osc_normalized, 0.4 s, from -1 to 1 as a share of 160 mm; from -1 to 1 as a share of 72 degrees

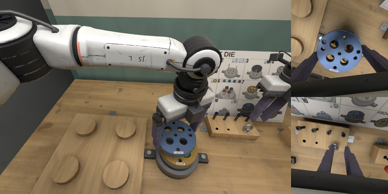R 484 -404 106, 0 0 -100, -4 -100 0, 28. L 383 -83 127, 0 1 -100, 45 -89 -1, 124. Base. Camera 154 2 502, 73 3 -68, 3 -100 0

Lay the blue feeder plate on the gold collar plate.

[0.000, 0.000, 0.000, 0.000, 0.000, 0.000, 0.56, -0.050, -0.100, -0.101, -0.003, 0.001, -0.056, -0.77, 0.000, 0.000, 0.000]
